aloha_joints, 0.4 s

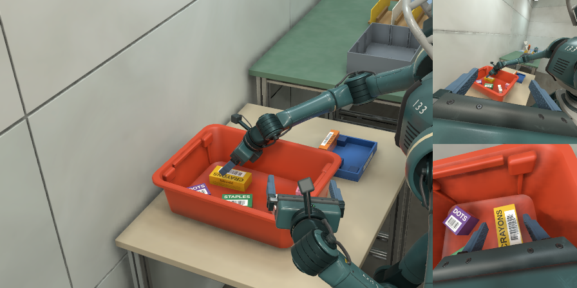R joints 55 31 -70 77 -154 61 62, 645 -213 77, 64 -11 -76, -17 -99 0, 76. L joints -2 51 43 113 -42 87 -54, 329 323 434, 27 -96 -7, -95 -26 -16, 110. Torso joints 376. Base. Camera 153 1324 1193, 27 -79 -54, -96 -28 -7
[-0.043, 0.884, 0.750, 1.977, -0.728, 1.518, -0.939, 1.00, 0.958, 0.547, -1.220, 1.338, -2.690, 1.063, 1.090, 0.69, 0.376, 0.000, 0.000, 0.000]

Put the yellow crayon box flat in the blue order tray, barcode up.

[-0.043, 0.884, 0.750, 1.977, -0.728, 1.518, -0.939, 1.00, 0.956, 0.549, -1.219, 1.335, -2.689, 1.059, 1.090, 0.69, 0.376, 0.000, 0.000, 0.000]
